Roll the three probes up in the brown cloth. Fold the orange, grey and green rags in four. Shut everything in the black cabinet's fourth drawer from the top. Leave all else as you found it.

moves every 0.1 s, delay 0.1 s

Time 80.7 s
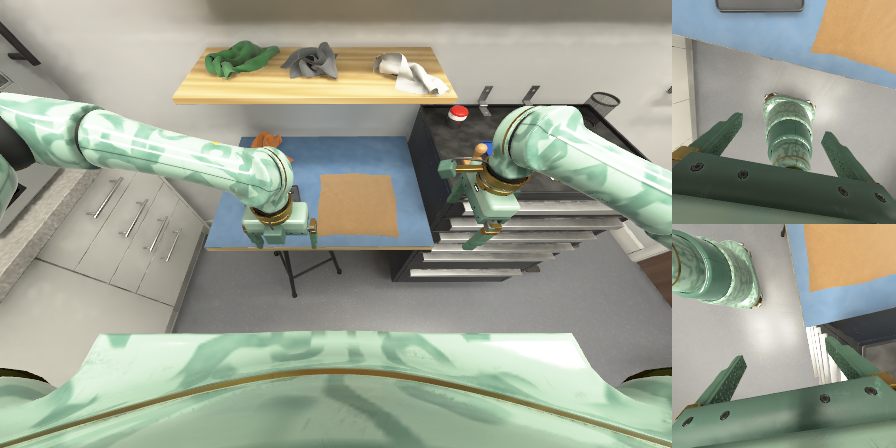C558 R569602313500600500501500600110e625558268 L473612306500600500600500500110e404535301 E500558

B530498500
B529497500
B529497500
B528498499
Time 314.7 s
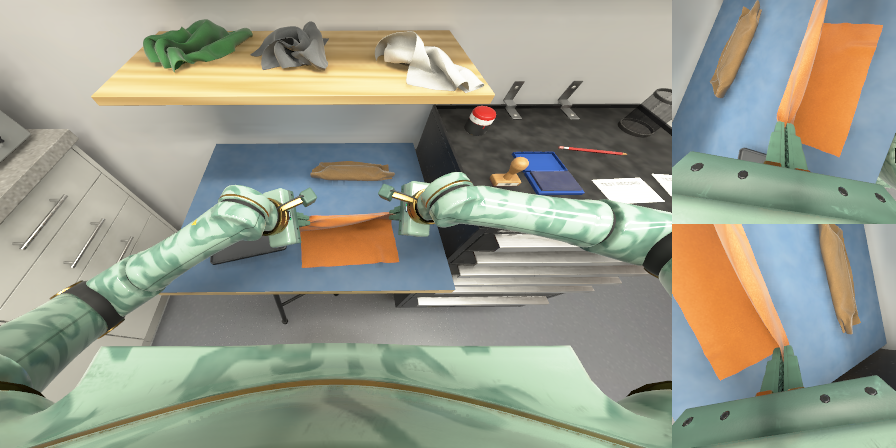C558 R538619330482587547510454588003e615563279 L482616323533582547518544412002e402592267 E500558

R501504491505501500500 L501506491504498500500
R500504492504501500500 L501505491504498500500
R500505492504501500500 L501506491504499500500
R501505492504501500500 L500507491504499501500
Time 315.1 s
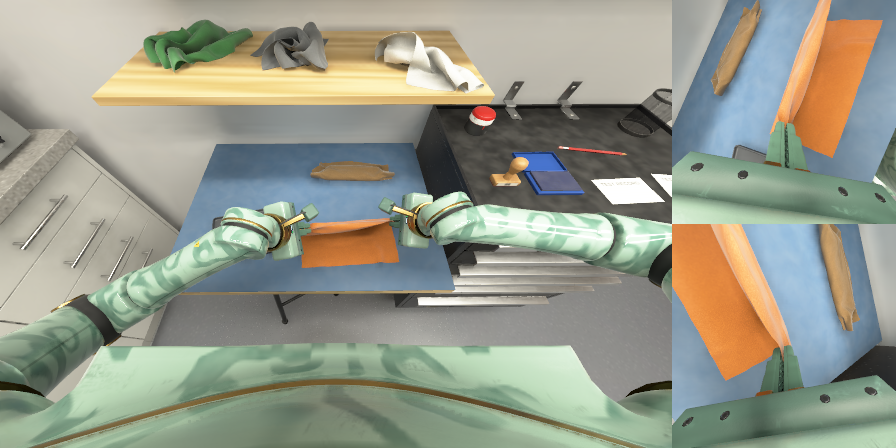C558 R538621326482583552511449585003e616565276 L482619320532579553520549415002e402594262 E500558

R501505492504501500500 L500507491504498501500
R501505492505501500500 L501507491504498500500
R501506492505501500500 L501507492505498500500
R501506492505501500500 L501507492505498500500
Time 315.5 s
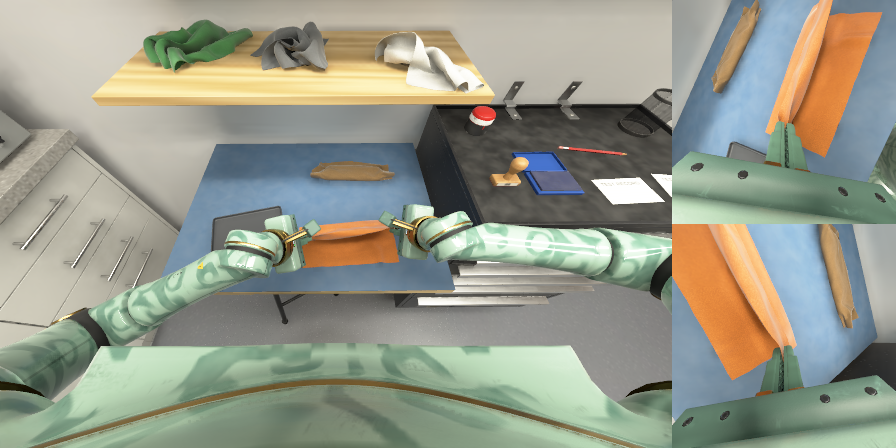C558 R539623323483580558512443582003e616568273 L482622316530576558522554419002e401597257 E500558

R501506492505501500500 L501508492504498500500
R501506493504501501500 L501508493504498500500
R501507494504501500500 L501509493504498500500
R501507494505501500500 L500509493505499500500
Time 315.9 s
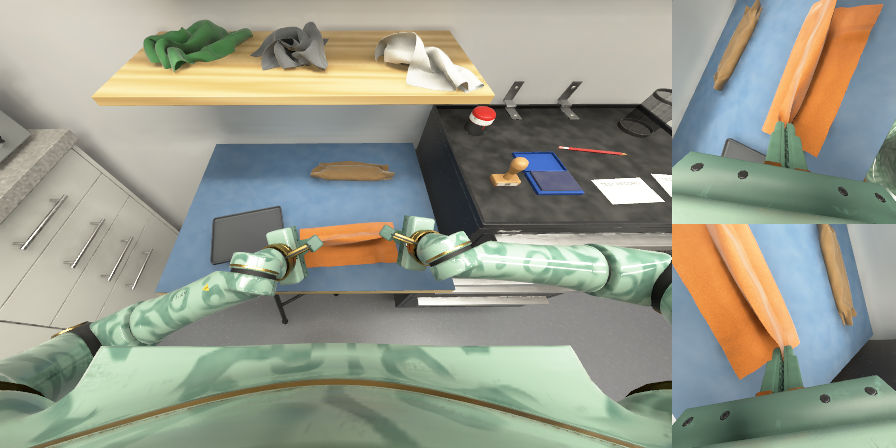C558 R539626320484576563514438578003e617571269 L483625313528572564524559423002e401599252 E500558

R501507494505501500500 L500509494504499500500
R500507494504501500500 L500509494504498500500
R500508494504501500500 L501509495504498500500
R501508495504501500500 L501510495504499500500
